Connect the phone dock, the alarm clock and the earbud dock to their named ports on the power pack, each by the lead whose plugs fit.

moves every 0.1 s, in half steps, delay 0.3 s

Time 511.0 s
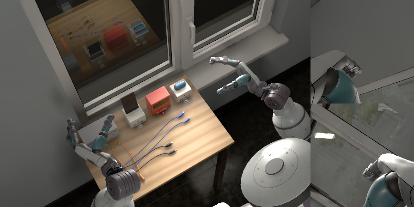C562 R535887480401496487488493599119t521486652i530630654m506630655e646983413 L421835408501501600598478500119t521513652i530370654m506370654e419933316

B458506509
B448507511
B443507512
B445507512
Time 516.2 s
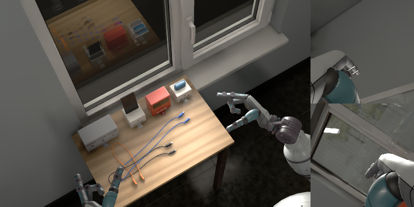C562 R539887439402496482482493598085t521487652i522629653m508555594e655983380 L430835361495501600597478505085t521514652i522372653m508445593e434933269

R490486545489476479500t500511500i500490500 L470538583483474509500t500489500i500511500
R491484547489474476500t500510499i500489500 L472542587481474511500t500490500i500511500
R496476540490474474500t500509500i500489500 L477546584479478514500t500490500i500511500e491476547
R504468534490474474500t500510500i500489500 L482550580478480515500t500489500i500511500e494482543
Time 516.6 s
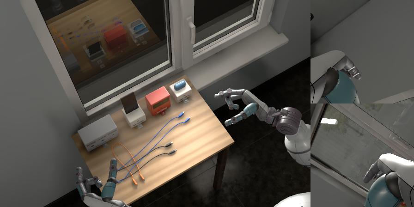C562 R538886444404503473473500596066t522497654i522612655m508555593e658975392 L425840370484508598597482517066t522503654i522388655m508445593e431929271

R509468527491478473500t500510500i500489500 L487558574477484520500t500490500i500511500e500492536
R510472526492480471500t500510500i501489500 L491566572474490520500t500490500i501511500e503502525
R507486526495486468500t500510500i501489500 L493574566472498519500t500490500i501511500e504508511
R503498525495494465500t500510500i501489500 L493580561472504516500t500490500i501511500e504510498
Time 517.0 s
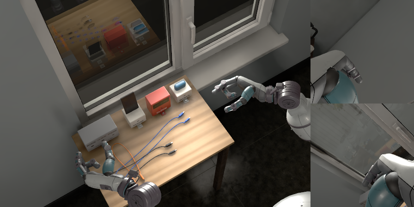C562 R537881452413516454456514589047t522509654i522598655m508555593e662957412 L419850388466520592593496536046t522491653i522402655m508445593e429923280

R499518524497502465500t500510500i500495500 L493590551473508512500t499490500i500505500e504512482
R495536526500510467500t499510500i500495500 L493592541473512509500t499490500i500505500e501510473
R492554529502518468500t500511500i500496500 L497594533472516506500t500489500i500504500e500508464
R489564530504522470500i500498500 L498596529472520503500t500496500i500501500e501508463
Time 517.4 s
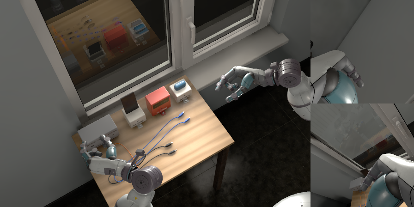C562 R539879457424532444452530582028t522521654i523585655m508555593e661940425 L417867403459533585591517538028t522479653i523416655m508446593e430924284

R489570530507524472500t500506498i501492498m500500498 L499598520474520500500t501494498i501508498m500500498e501504457
R492582527511526473500t500501500i500499500m500500499 L500602510477522494500t500499500i500501500m500500499e500502452
R496586525514526476500t500503500 L502600504476524491500t500496500e499498446
R498592522516526480500t500504499i500497499 L504600501476524491500m500500501e500496449
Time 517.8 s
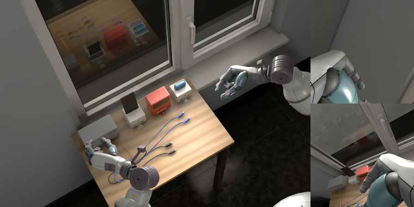C562 R538890464427549452470539587014t522533654i523580655m508555593e662932429 L417888411465548580593529523014t521467654i523421655m508446593e430926278

R501594518518526481500t499500500i500501500m500500501 L507600495479522488500t500496499i500504499e500494449
R503598515519524482500t500499500i500501500 L507602491480522487500t500499500i500499500e501492447
R507598508522520485500t501506499i501495499m500500499 L511598480482524484500t500499500i500499500e501484444
R511600496527518488500t501514497i502487497m500499496 L514596473483524479500e500482439
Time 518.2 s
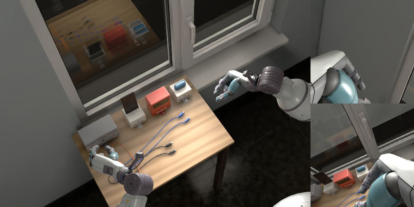C562 R537910470430566471494535594009t522537653i523577655m508555592e665933428 L418911412480564575596527503010t522464653i523422655m508446592e431926268

R514600486527514491500t501515496i502486496 L518592468486522479500e500480442
R516598482526512493500t499495502i499507502m500500502 L518586468486520479500
R513580487522510495500t499490503i498512503m500500503 L513570474488518483500
R509556492515508497500 L508548483492512488500
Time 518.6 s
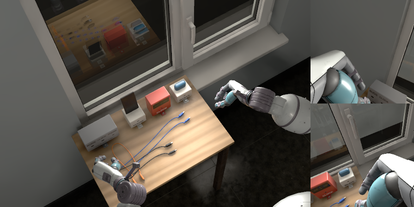C562 R540934473436577497514516598000t522545651i525569652m508554590e672941420 L422936407503575566597513481008t522462653i524422655m508445593e431923253

R504530495508504499500 L505526491495506493500
R501512498
R500502500501500498500
L500500500
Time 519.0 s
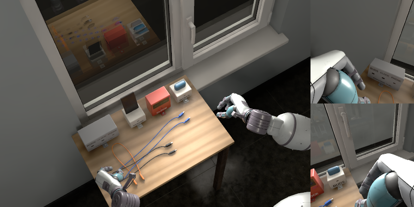C562 R542949471439579511520502598006t521539653i524577655m508554592e675947414 L425949402517579559596501471008t522462653i524422655m508445593e431921248

hold
R495496503500496500500t500499500i500501500 L505502504503500502500
R487492507500490500500 L511502509507500508500
R473486515500480500500 L525504517512500514500
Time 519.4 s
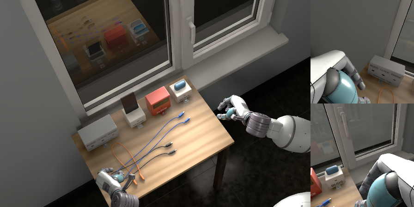C562 R542950471440579513520500598007t521538653i523578655m508554593e676948414 L425950402518579558595500470008t522462653i524422655m508445593e431921247

R461482520500470500500e491472524 L537504527518500522500
R455476525500464500500 L545506533523498526500
R452472528500462500500 L548508533525498527500e529566521
R449480529499462502500 L550508534526498528500e534572522
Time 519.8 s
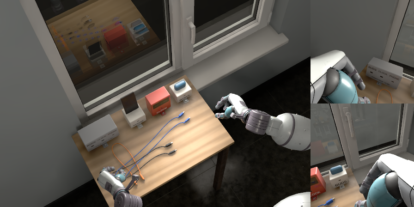C562 R539949472439579508512500599008t521537653i524579655m508554593e675946415 L427950404514577562595507470008t522462653i524422655m508445593e432924248

R449494526499462502500 L548506536525498530500
R449524526500462503500 L550508534525498530500
R450554527500462503500 L548508536526500528500
R450578527499464502500 L548510536526500528500e557576527
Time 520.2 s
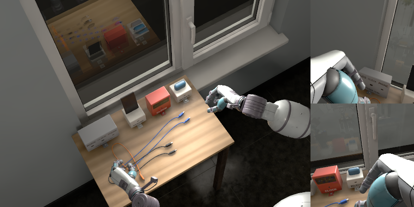C562 R527944478440579488482500598009t521537653i524579655m508554593e668939423 L438951412497565576591534475008t522462653i524422655m508445593e441942253

R449588526502464501500 L545510536526498528500e558572530
R450592524502464501500 L547510534526498528500e559570532
R451592523500466500500 L545510533525498527500
R461572517500474503500 L535506527518500522500
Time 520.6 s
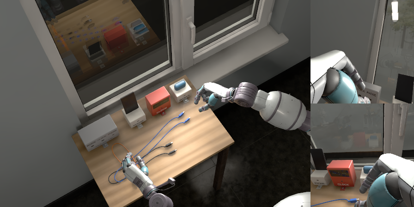C562 R517956483446579472455501589009t521537653i524579655m508554593e658940426 L448952420484548586581556484008t522462653i524422655m508445593e452958259

R473550512500482503500 L525506520513500516500
R487526507502490501500 L515502510508500509500
hold
L500498500
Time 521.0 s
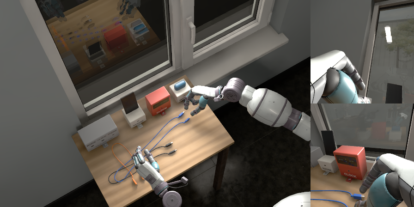C562 R509972486452579461437500578009t521537653i524579655m508554593e648942426 L455953426476533591571570493008t522462653i524422655m508445593e460967264

hold
hold
R494504501
R489508501
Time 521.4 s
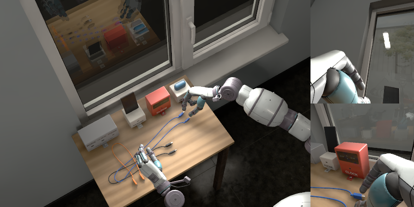C562 R507975487454579459434499575009t521537653i524579655m508554593e644943426 L457953428475529592568573495008t522462653i524422655m508445593e463969266

R480514502
R473520505498502499500
R473522505
R479522501
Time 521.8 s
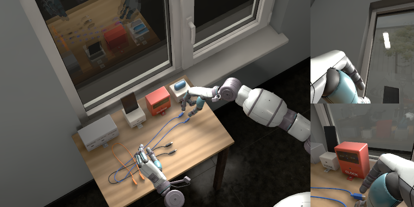C562 R506976487454579459434500575009t521537653i524579655m508554593e643944426 L457953428475529592568573495008t522462653i524422655m508445593e463969266

R489522501
R494518501
R499514502
R500510500
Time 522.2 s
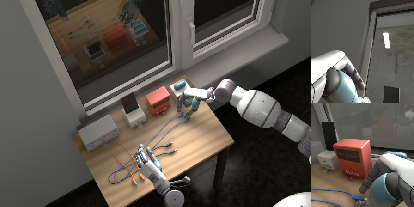C562 R501981488454579459434501575009t521537653i524579655m508554593e637945426 L457953428475529592568573495008t522462653i524422655m508445593e463969266

hold
hold
R498506499t498501500 L503510505500502500500
Rt498504500i500496500 L510520510501504498500
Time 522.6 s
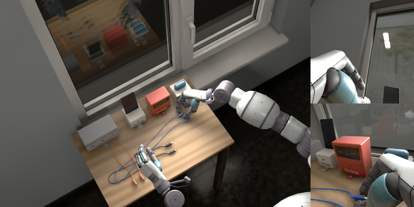C562 R500983488454579459434500575009t523537653i524579655m508554593e636946425 L457953428475529592568573495008t522462653i524422655m508445593e463969266

R498504499t498505500 L521534519501508498500
R500502500t499506500i501495500 L529546525500512500500e509508512
Rt499506499i501495500 L532552528498514499500e509506515
Rt499506499i501495500 L529550528500512497500e512508514
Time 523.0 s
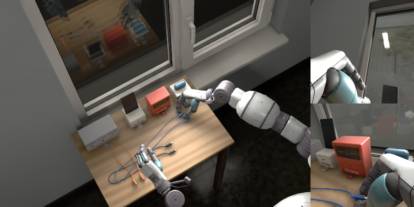C562 R500983488454579459434501575008t523538653i524578655m508554593e636946425 L458955429477529593568573495008t522462653i524422655m508445593e464970266

R500500500t498505500i500495500 L522538520501510498500
R500498500t499501500i500495500 L516524512500506500500
R500492500t499502499i500497499 L508512506
R500484500t500505497i501494497m500500497
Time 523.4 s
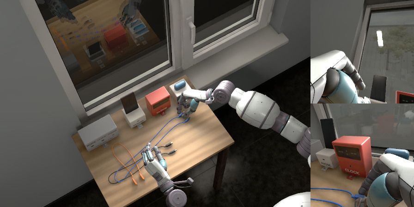C562 R500983488454579459434501575000t523544653i524572655m508554593e636945425 L465965434485529595568572489008t522462653i524422655m508445593e466972269

R494476495498500496500t501504498i501498498m500499496
R486472486495498491500t501505499i501496499
R469474468491492483500t501505499m500500496
R456480455486488476500e442460525 L498500499
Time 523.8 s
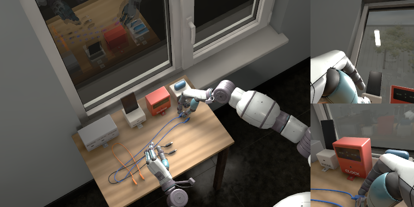C562 R500981488454579459434500575000t522544653i524570655m508554592e636945426 L467969436488529595568572487008t522462653i524422655m508445593e467973270

R444482448484486472500i500495499m500500497
R443482447484486469500t501506499i501494498m500500497
R441484443484486469500t501507499i501493498m500500496
R442484444484486469500t501508498i501492497
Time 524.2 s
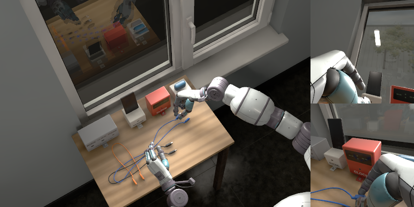C562 R495976482465580452432513572000t522545653i525570655m508554587e629939430 L467968436488529595568572487008t522462653i524422655m508445593e467973270

R441484443484484469500t501509497i501491497m500500497
R441484443485484468500t501509497m500501497
R442486444485486468500
R447488448485488470500m500501498
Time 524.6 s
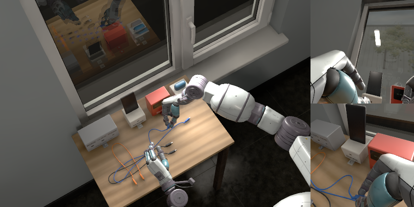C562 R483973469488578439431538561000t522545653i525570655m508554583e608930432 L467969436487529595568572487008t522462653i524422655m508445593e467973270

R461490459489490479500m500501498
R475494473493492487500
R490496490498496493500t501508498i501492498
Rt502505499i501495499
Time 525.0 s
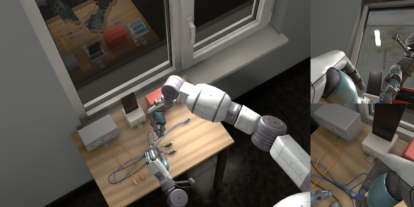C562 R472969457512570429436560548000t522546653i524570655m509555580e582919428 L467969436487529595568572487008t522462653i524422655m508445593e467973270

Rt501504499i500496499m500500502
Rm500499504
L500500500
Rm500499503 L502502501498498499500
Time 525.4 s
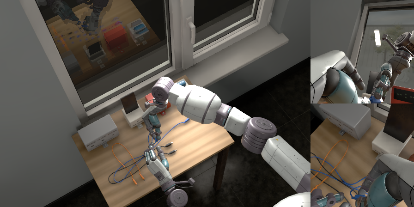C562 R469968453519566428439566544000t522545653i524570655m509556578e574915425 L467969436488529595568572487008t522462653i524422655m508445593e467973270

L503504505497494498500
L506506512497492498500
L505508517496490499500
L504508518497490498500
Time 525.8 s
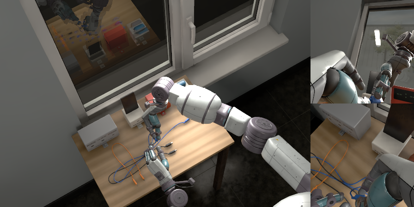C562 R469968453519566428439566544000t522545653i524570655m509555582e574915425 L467969436487529595568572487008t522462653i524422655m508445593e468973270

L501508518498494499500
L499506514
L498504509
hold
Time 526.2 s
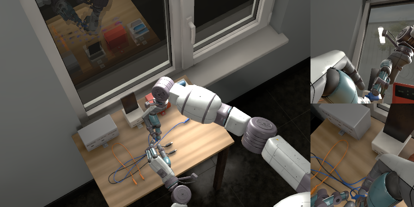C562 R469968453519566428439566544000t522545653i524570655m509554583e574915425 L468970439481532593570571490008t522462653i524422655m508445593e472976275

hold
L500500500
hold
Lt500499500
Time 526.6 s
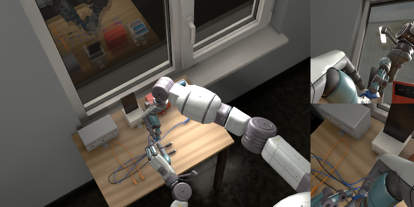C562 R469968453519566428439566544000t522545653i524570655m509554583e574915425 L468971441481532593570571490008t522462653i524422655m508445593e473977277

L499500502t499496500i500504500
L498502503
Lt500496500
Lt500496500i500504500
Lt500496500i500504500
Lt500501500i500504500
Li500505500
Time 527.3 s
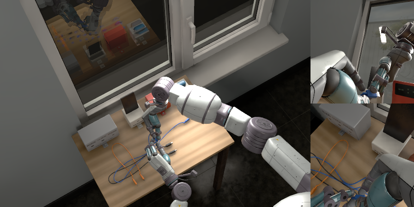C562 R469968453519566428439566544000t522545653i524570655m509554583e574915425 L467972442481532593570571490002t521458653i524426655m508445593e473977277

hold
Lt500499500i500501500
Lt501494499i501503498m500500499
Rt501503499 Lt501493498i501504498m500501496
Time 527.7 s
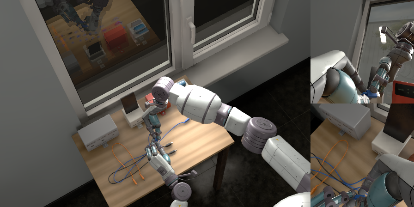C562 R469968453519566428439566544000t522545653i524570655m509554583e574915425 L467972442481532593570571490000t521458653i524430655m508445593e473977277

R498498499t500501500i500499500 Lt501493498i501505498
Rt501500500i500501500 L502498501i501505499m500500496
R500496500t500499500 L502494501m500500496
R500492500i500501500 L500492500m500500496
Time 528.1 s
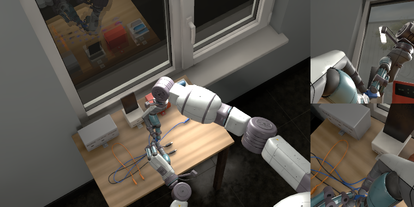C562 R469968453519566428439566544000t522545653i524570655m509554583e574915425 L467972442481532593570571490000t521455653i525432654m508446591e473977277

R499490502t500499500i500501500 L500492500m500500496
R498490503t501497500i500503500 L500492500m500500496e493494502
R497484510t500494500i499507500m500500502 L500492500
R497476520t500491500i499509500m500498504 L497494500m500500496
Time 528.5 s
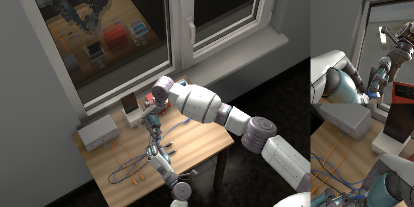C562 R469967453519566428439566544000t521543653i524572656m509554583e574915425 L467970442481532593570571490000t521455652i525433655m508446586e473977277

R497476526502502504500i499508500m500498505 L491498498498496496500
R500482528505504509500m500499505e522490515 L482498496499492492500
R510492523512506517500 L469502494501488486500m500498498
R517502514517510524500m500500503 L455504490501482480500
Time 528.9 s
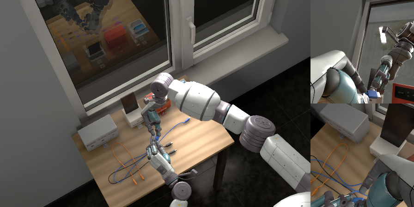C562 R468963456519566428439565544009t522536653i523579655m509553586e572912425 L467969442480532593570570490000t521455653i525433654m508446581e472976278

R525512507517512526500m500501502 L446506488501476476500e517510511
R528514504518512529500i500500499m500501502 L442508487500474474500t501493498i501506498e516510515
R526516503518512529500 L439508487500474474500t501491498i501508497e518510519
R524518501518512529500m500501502 L440508486500474474500t501490497i501509496e519512521
